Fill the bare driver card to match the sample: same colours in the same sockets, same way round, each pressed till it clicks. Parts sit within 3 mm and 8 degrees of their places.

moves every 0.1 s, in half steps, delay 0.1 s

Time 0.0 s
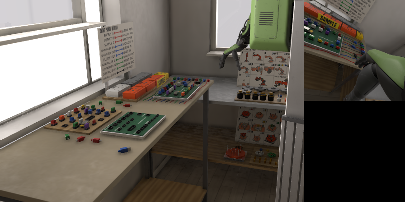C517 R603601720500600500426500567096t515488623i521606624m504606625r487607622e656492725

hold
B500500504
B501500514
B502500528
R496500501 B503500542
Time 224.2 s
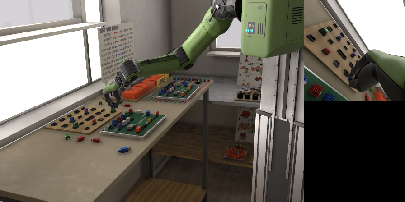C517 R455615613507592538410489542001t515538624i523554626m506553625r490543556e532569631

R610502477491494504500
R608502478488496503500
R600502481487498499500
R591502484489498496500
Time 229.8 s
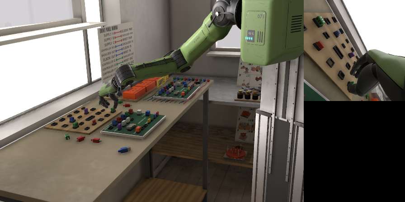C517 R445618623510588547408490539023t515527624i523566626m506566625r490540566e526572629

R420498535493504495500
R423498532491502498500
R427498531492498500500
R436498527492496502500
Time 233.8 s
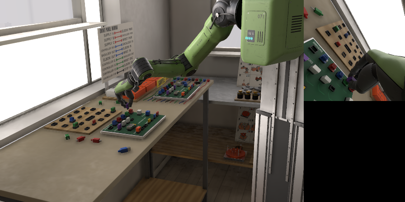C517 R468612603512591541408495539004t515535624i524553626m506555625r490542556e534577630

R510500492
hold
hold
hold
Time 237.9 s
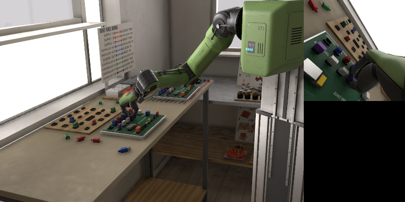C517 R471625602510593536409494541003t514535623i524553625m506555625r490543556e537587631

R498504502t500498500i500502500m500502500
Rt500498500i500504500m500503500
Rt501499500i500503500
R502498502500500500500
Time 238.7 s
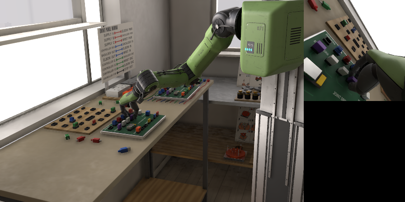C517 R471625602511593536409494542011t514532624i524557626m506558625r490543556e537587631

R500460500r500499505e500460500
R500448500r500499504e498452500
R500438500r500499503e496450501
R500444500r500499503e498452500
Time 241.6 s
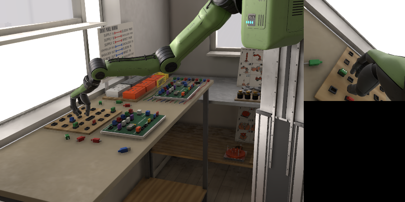C517 R419617592506599511409501542027t515526625i524568626m506568625r490540566e511564598

R475526497493496506500
R489522498
R498514500498500500500
R502508502
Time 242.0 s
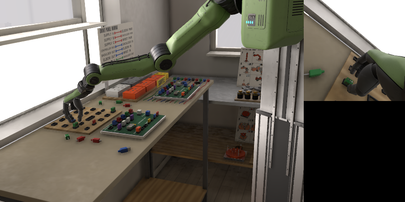C517 R412621590501600506408499539027t515526625i524568626m506568625r490540566e506561593

R500502502500500500500
hold
hold
R500514500t500506500i500495500m500496500
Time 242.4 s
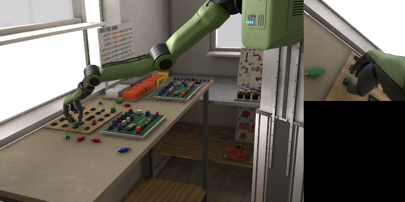C517 R412623590502600505408499540027t515526625i524568626m506568625r490540566e506561593

R500528502498500498500t500507500i500494500m500495500
R500524500i500494500m500495500
Rt500505500i500494500m500495500
Rt500505500i500494500m500495500
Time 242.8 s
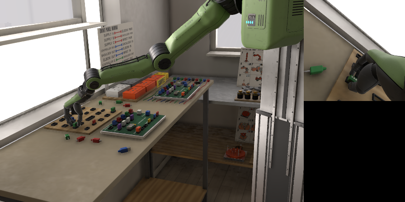C517 R412626591502600504408501539015t515532625i524562626m506563625r490540566e505560591

Rt500505500i500494500m500495500
R502494500t500500499i499498500m500497500
R500488500t501507497i499496498m500497498r500500499
R500482500502500502500t501515495i498493497m500495497r500500497
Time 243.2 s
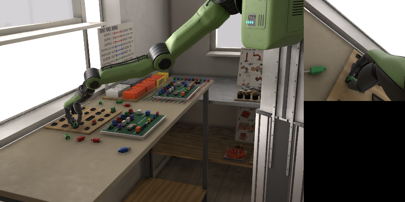C517 R413626591502600504408500540010t515533625i524559626m506559626r490540566e505560591

R500478500t502520493i498491496m500494496
R502476500502502502500t502518494m500493497r500500497
R502472500r500500497
R510468498502502502500r500500497
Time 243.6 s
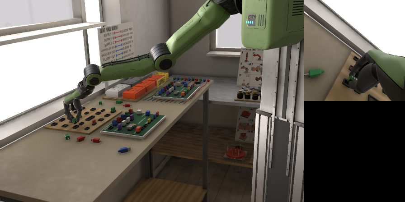C517 R413621591501600506408499540008t515536624i523558625m507559625r490540563e506561593

R520466496504502501500r500500497
R541470493506502499500
R561476490507502496500r500501497
R575484489507502496500
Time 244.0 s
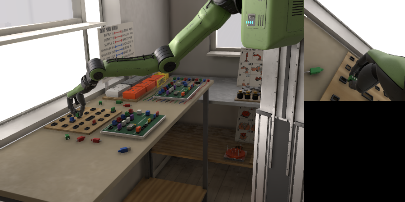C517 R419615590501600509409497541008t515536624i523558625m507559625r490540559e510564598

R581486488505500497500
R585488487506500499500r500501499
R590488488
R593488487502498502500
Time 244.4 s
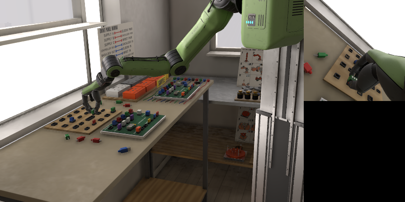C517 R435612588502599513409497541008t515536624i523558625m507559625r490541557e521569607

R599486486500498502500r500501499
R602486487498498502500
R602488487496498501500
R601488485496498501500
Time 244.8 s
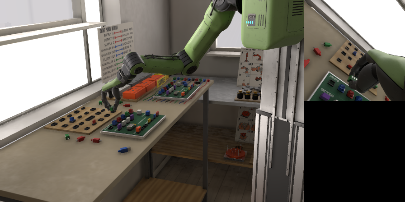C517 R456608586499599513409494540008t515536624i523558625m507559625r490543556e533571618

R599488486494498499500
R592488488494500499500
R584488489493500497500
R568490491495500497500
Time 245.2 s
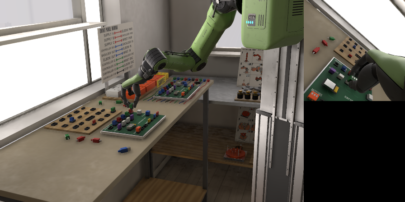C517 R475605584499600509408495539008t515536624i523558625m507559625r490543556e543570627

R554494494495500497500
R536496494
R523498495498500498500
hold
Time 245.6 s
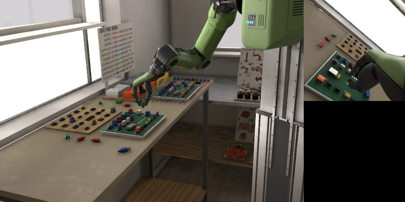C517 R485604582500600506408497539008t515536624i523558625m507559625r490543556e549569632

hold
hold
Ri499492497m499492496r500501500
hold
R502504500
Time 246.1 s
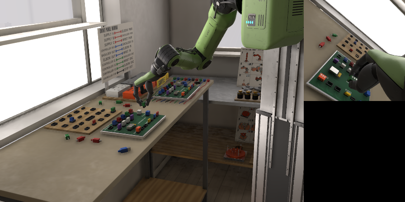C517 R486604582500600506408498539008t515536624i524558625m507559625r490543556e549569631

R502518500e500516502
R500534500e500536500
R500548500e500548500
R500554498e504548499
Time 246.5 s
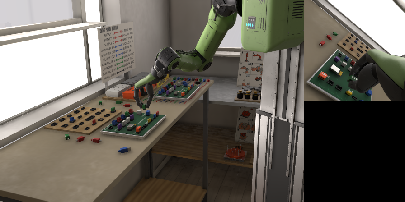C517 R486608582500600506408498539008t515536624i524558625m506559625r490543556e549573632

R500556498e504548499
R502550498e502548500
R502536500e496546499
R502518500
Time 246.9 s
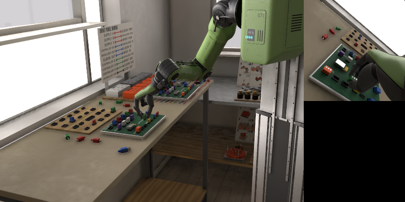C517 R486619582500600505408498539008t515536624i524558625m506559625r490543556e550583632

hold
hold
hold
hold
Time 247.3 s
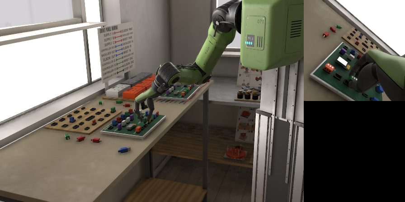C517 R486621582500600506408498539008t515536624i524558625m506559625r490543556e549586632

R500508498496504501500
R500512498494508501500
R500514500494508501500
R500510500
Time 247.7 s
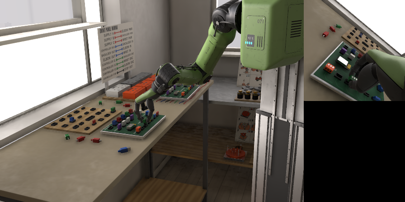C517 R486622582500600503409499542008t515536624i524558625m506559625r490543556e550587632

R500506500
hold
hold
R498510502500500500500t504521492i498490497m499491496
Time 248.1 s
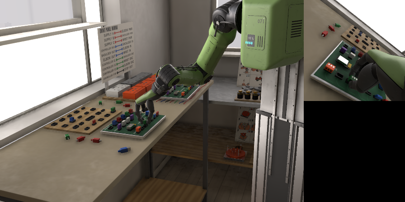C517 R486623582500600502410499543008t515536624i524558625m506559625r490543556e551587632

R499516504t504522492m499490496
R499520504500500498500
R499522506i498489496
hold
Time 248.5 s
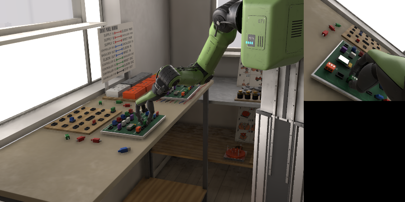C517 R487624582500600501410499543007t515536624i524559626m506559625r490543556e551587632

R499514506t502522491i498488495
hold
hold
R497508503t501511496i499494498m500495498
R498502500t500500501i499500500m500499500
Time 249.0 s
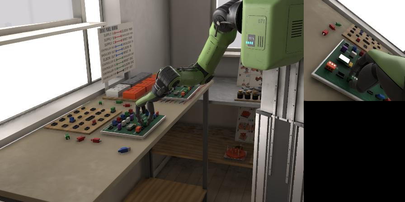C517 R487625582500600501410499543007t515536624i524558625m506559624r490543556e551587632

R498498500t500499500i500502500m500501500
R498490500500500502500t500498500i500503500m500503500
R498478500499496506500t500497499i500504500m500504500
R494464501499494513500t500493499i500508500m500508500r500499502
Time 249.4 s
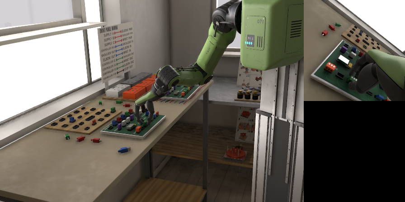C517 R486624582499600501410499543013t515532625i524561625m506561625r490543556e551587632

R477458509498492519500t501492499i500507500r500499505
R456458516499492525500t500494500r500499505
R433460523500488527500m500502501r500499505
R418460527500486529500r500499505
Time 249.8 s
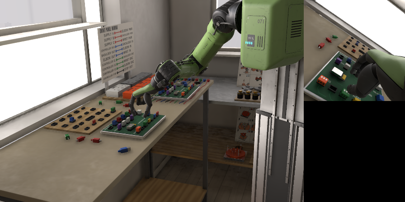C517 R479615584485599500408486538028t515525624i524568625m506568625r490542561e546578639

R408462529500484529500r500498504
R403464526501482524500
R401466524501480520500r500499501
R401468522498480517500
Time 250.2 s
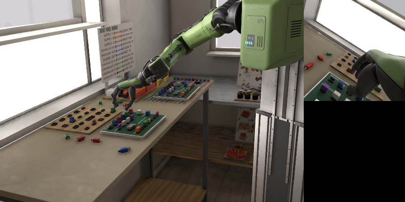C517 R460608590468595498409469527029t515524624i524568625m506569626r490540565e533556649

R400470521494480512500
R404474518492482508500
R411476516491484504500
R418476519488484501500
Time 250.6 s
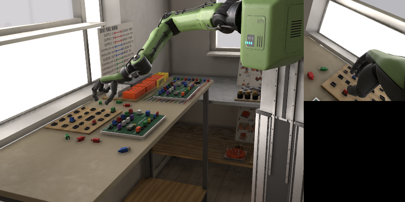C517 R439602594462592489408463516029t515524624i524568625m506569626r490540566e520533648

R426476519485484497500
R435474519485486495500
R441472521486488493500
R446468524488488490500
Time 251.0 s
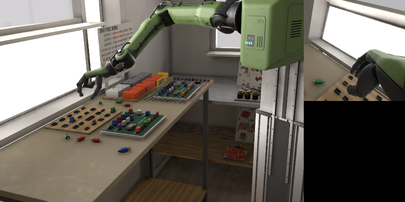C517 R425597597466591476406467509029t515524624i524568625m506569626r490540566e514521644

R447462526490488490500
R449456528493488487500
R453456527497490486500
R456460524503494485500
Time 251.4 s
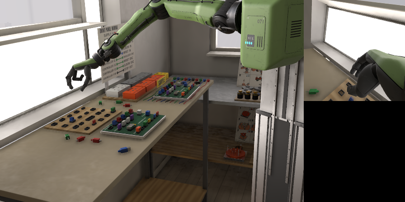C517 R414589603476591467403475503029t515524624i524569625m506569626r490540566e508513638

R459468518510498488500
R461476511512500491500
R473486506511500493500
R482492504507500496500
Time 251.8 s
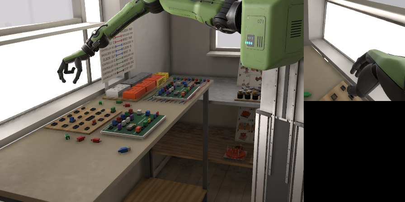C517 R406583607484595472401483500029t515524624i524569625m506569626r490540566e501505628

hold
R496498501
hold
hold
